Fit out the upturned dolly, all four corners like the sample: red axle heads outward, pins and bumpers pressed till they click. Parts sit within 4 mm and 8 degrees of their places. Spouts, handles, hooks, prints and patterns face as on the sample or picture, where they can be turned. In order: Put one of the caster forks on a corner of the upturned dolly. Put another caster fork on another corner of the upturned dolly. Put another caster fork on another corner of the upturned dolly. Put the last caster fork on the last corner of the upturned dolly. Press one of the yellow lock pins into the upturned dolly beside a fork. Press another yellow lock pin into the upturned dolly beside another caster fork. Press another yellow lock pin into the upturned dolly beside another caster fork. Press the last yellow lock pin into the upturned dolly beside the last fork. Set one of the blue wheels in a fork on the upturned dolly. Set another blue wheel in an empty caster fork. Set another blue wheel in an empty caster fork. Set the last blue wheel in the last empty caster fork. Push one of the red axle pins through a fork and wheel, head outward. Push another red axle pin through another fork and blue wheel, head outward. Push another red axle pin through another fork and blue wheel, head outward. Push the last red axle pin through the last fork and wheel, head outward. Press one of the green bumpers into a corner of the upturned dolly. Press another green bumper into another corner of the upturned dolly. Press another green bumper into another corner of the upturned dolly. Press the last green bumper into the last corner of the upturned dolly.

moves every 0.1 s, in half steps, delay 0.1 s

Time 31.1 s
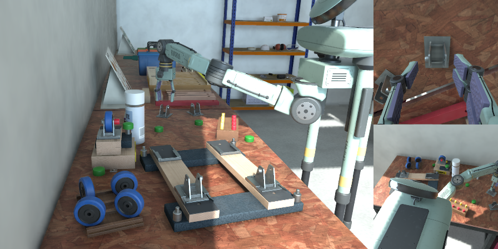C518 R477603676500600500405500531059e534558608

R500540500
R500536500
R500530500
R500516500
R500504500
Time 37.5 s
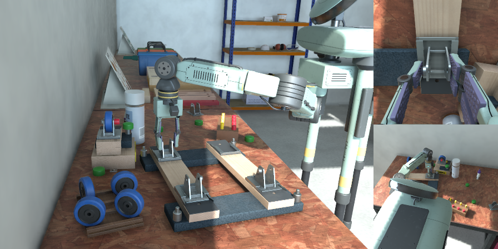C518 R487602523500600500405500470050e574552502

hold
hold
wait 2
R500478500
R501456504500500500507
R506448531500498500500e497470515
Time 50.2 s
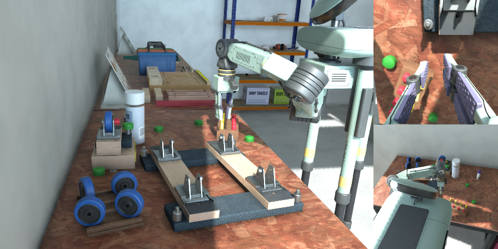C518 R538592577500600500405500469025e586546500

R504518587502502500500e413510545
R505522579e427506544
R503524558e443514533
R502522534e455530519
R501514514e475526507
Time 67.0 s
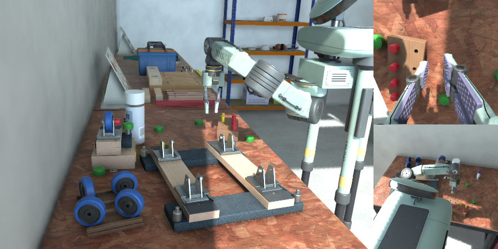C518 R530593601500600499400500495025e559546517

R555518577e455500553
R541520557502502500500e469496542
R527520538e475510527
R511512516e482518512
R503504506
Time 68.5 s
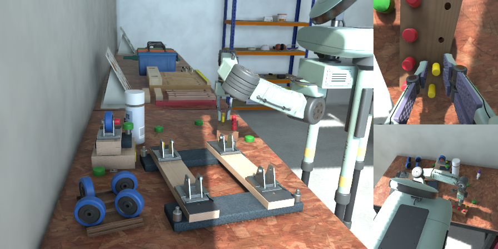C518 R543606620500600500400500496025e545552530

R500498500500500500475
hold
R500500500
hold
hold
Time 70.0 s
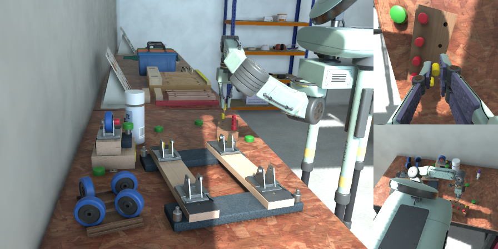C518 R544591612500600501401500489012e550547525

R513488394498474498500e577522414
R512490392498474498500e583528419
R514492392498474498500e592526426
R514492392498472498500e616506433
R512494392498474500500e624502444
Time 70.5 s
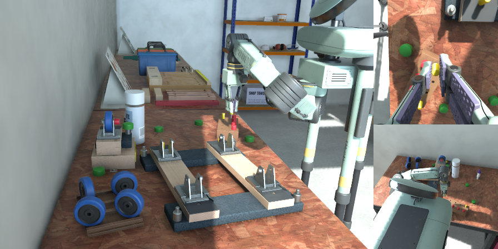C518 R548587582500600501406500465012e573553503

R512492392498474500500e630496457
R512494392498474498500e635488471
R513494396500474498500e625492483
R513494394500474500500e619494494
R512496392498474500500e608494502
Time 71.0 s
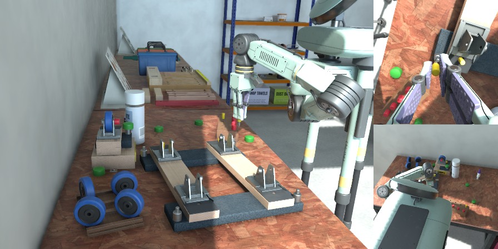C518 R552585553500600501418501443012e609553492

R513494394498474500500e598488512
R513494396498474500500e586486516
R512494392498474500500e570498513
R513496394498474500500e551506511
R512498392498474498500e550488519
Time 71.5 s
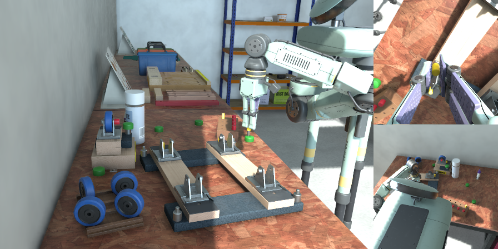C518 R555584523500600501434500425012e635552494

R512496392498474498500e543480520
R513496394498474500500e527494511
R512498392498474500500e517506503
R512498392498474500500e506508499
R512498392498474500500e500504498
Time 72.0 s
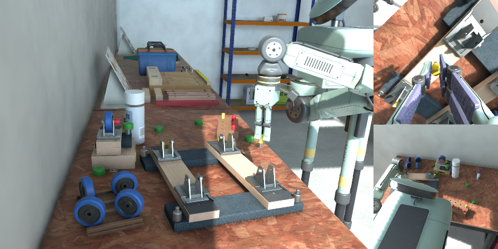C518 R559583494500600501455501411012e644551497

R511502394498474500500e495504497
R511506394498474498500e489504494
R509516399498476498500e486508492
R505546432498484500500e496522491
R500572467496492501500e508536490
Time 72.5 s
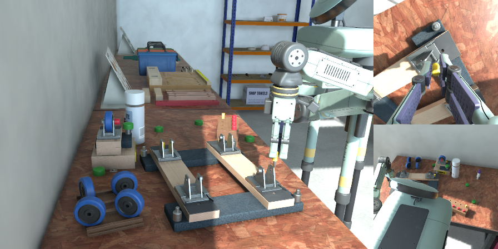C518 R563585466500600501477501403012e643552496

R498568488e511530494
R498548498
R498524502
R500508500
hold
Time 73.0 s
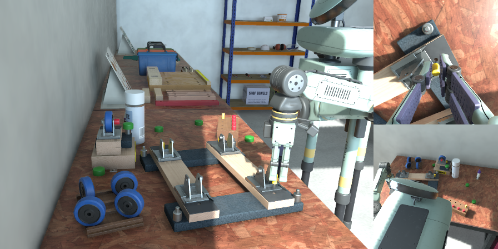C518 R563599463500600499479499402012e645559495

hold
R500506500
R502514500
R504518499
R502520500
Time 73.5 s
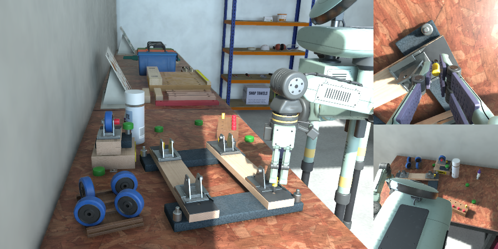C518 R563601463500600499479500402012e645560494

R500522500
R500524500
R500526500
R500524500502500500500
R500520500
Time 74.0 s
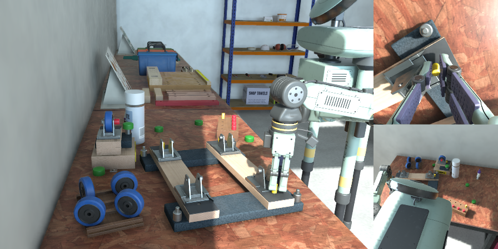C518 R563606463500600499479499402012e646564494

hold
hold
R500508500
R500500500500500498510e500492502
R500498502500500500507e500490502
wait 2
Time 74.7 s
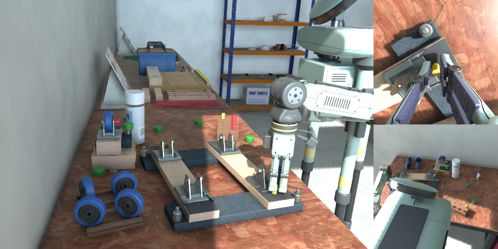C518 R563606463500600500479500402019e646563494

hold
hold
R500478500
R500454502500500500506
R498434513500504500500
R497428529500510498500e492460510
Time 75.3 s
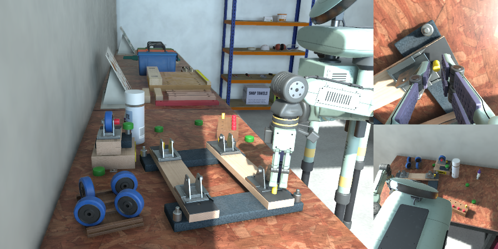C518 R563601463500600500479500402020e646561494

R493450560500520498500e502468512
R491476591500528500500e510486508
R489494604502532500500e509498504
R487498606502534500500e502500502
R487500606502534500500e498500498
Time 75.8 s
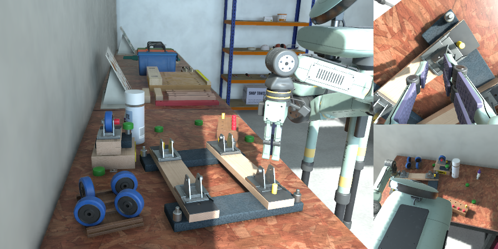C518 R561589482500600499460499408025e646555497

R488502608502534500500e493498497
R487502606502534500500e485498495
R487504606502534500500e476498492
R487504606502532500500e470494491
R488504608502534500500e462490491
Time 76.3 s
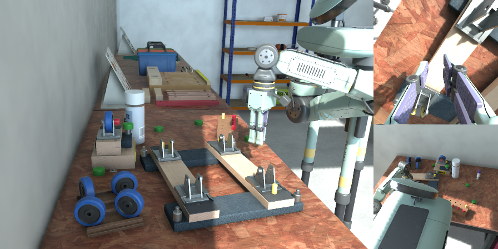C518 R558589511500600499433499426025e643554496

R487504606502534500500e454488492
R488504608502532500500e446486492
R488504608502532500500e438482493
R487504606502534500500e430478497
R489506604502534500500e423476502
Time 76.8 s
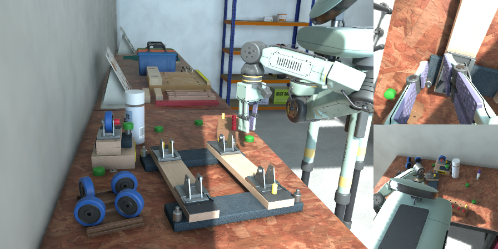C518 R554590543500600498412499453025e625547494

R487506606502534500500e402492498
R488504608504534499500e384502501
R486506608504534499500e383496514
R487506606502532502500e374502524
R487506606502532502500e370504535
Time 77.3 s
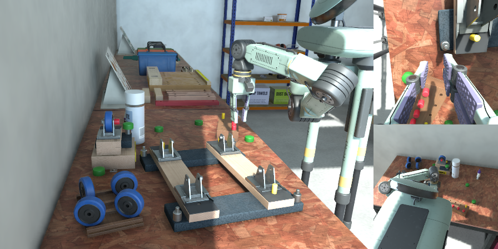C518 R551591569501600499402500480025e602545496

R487506604502532500500e366510547
R487506604502532500500e375502562
R487506604502532500500e381508571
R487506606502534502500e385512583
R487510606502534502500
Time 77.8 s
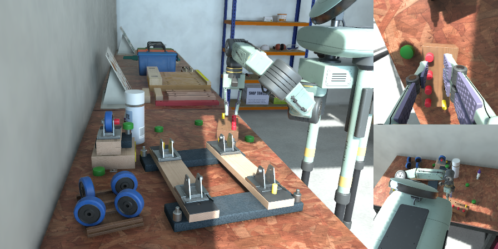C518 R548593598501600499401501511025e566546511

R487510604502534500500
R489512602502532500500e415522597
R487514594502528502500e426530593
R491518569502520502500
R494516546500514502500
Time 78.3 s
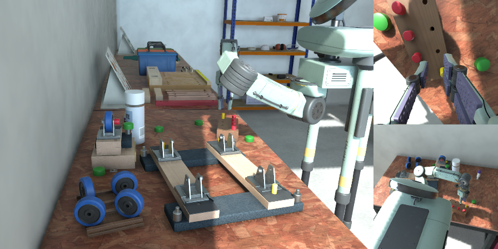C518 R545596626501600500408501540025e542549537

R496508521500508502500
hold
R500500498502500500500
hold
R500504500
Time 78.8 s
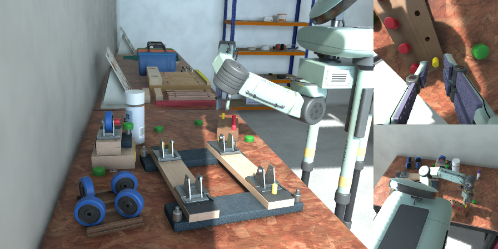C518 R544598632500600500412500547025e538550543

R500518500
R500532500
R498536500
R498532500e497510496
R500520500
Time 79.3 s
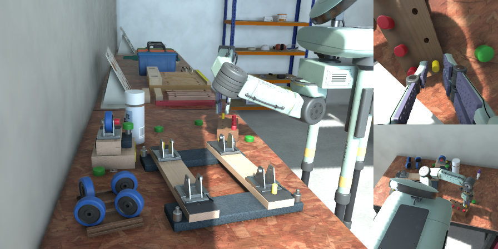C518 R544604632500600500412500547025e537553542

hold
hold
R500500500500500500475
hold
hold
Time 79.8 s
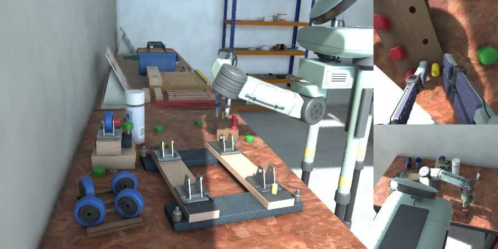C518 R544607632500600500412500547024e537554542

hold
hold
hold
hold
hold
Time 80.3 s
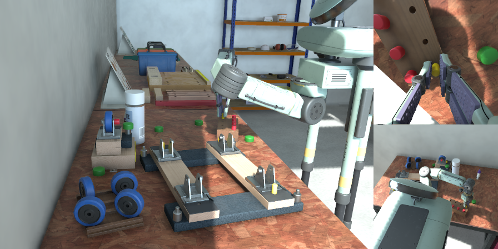C518 R544607632500600500412500547012e537554542

R500484500
R500468500
R500456500
R500452500e509476502
R500458500
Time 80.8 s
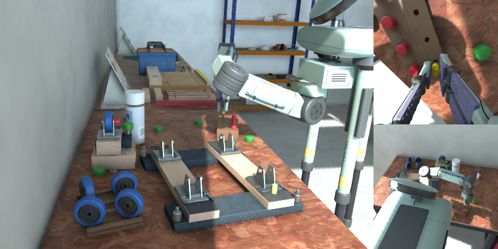C518 R544599632500600500412500547012e538552543

R500466500
R500482500
hold
R500500500
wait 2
B501503500
B504508500
